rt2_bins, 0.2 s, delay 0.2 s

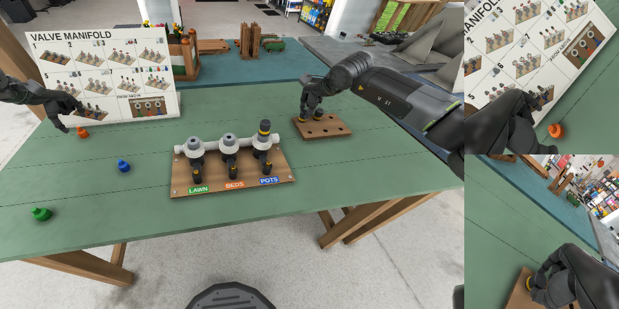R 665 -331 53, 0 0 -100, 100 0 0, 14, tips 15 26 125, 15 65 126, 6 43 74, -10 40 66, -22 39 59. L 664 457 64, 0 0 -100, -98 20 0, 45, tips 16 -6 125, 15 -88 125, 7 -43 74, -10 -40 66, -21 -40 59. Base. Head -6 41. Camera 140 -8 443, 66 -8 -75, -10 -100 1

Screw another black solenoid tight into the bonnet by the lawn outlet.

0 127 130 135 129 128 129 255 128 130 127 128 126 127 128 128 127 128 128 127 128 128 127 128 128 128 128 128 128 137 128 128 128 128 128 128 128 128 128 128 128 128 128 128 128 128 128 128 128 128
